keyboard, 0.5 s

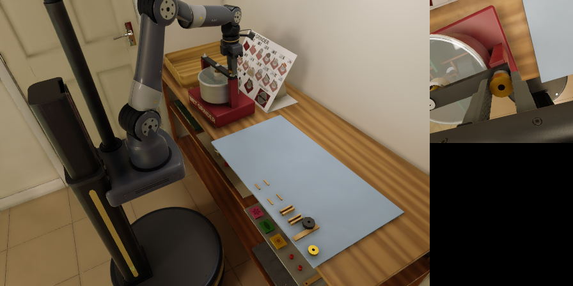R 34 577 1156, 0 100 0, 43 0 -90, 29. Base. Camera 841, -5 65 76, 100 7 0

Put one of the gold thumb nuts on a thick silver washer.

> f8 x29
